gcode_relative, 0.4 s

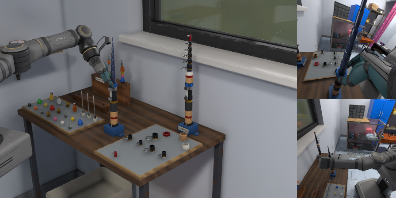R 592 -133 203, 26 -39 -88, -84 -54 0, 14, tips 12 20 104, 13 55 105, 5 38 53. Base. Camera -677 -905 748, 83 41 -38, 43 -90 -2

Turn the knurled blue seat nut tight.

G91 G1 X-0.5 Y0.0 Z0.2 A0.0 B0.0 C0.0 S0.0
M100 (thumb) -0.7 -7.1 2.1
M100 (index) -1.6 7.0 2.3
